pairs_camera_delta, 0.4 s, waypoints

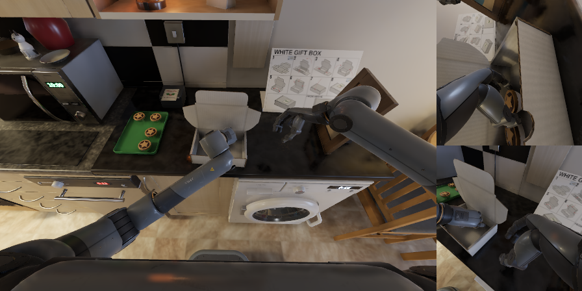R 224 -42 570, -39 69 61, -18 -71 68, 36, tips 17 21 124, 26 73 124, 6 73 125, -13 41 66. L 16 -14 723, -33 13 94, -82 46 -35, 39, tips 16 -8 124, 27 -83 125, 6 -44 71, -13 -41 64. Base. Head 1 52. Camera 590, 0 -61 -79

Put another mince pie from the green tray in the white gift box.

R: grip=-1 thumb thumb_x=-1 thumb_y=+1 thumb_z=-1 index index_x=+0 index_y=-1 index_z=+0 middle middle_x=+0 middle_y=+0 middle_z=+0 ring ring_x=+0 ring_y=+0 ring_z=+0 | L: position x=+7 y=-3 z=-21 grip=-1 thumb thumb_x=+1 thumb_y=-1 thumb_z=+0 index index_x=+0 index_y=-1 index_z=+0 middle middle_x=+0 middle_y=+0 middle_z=+3 ring ring_x=+0 ring_y=+0 ring_z=+3 | base forward=+0 left=+0 turn_left=+0.0
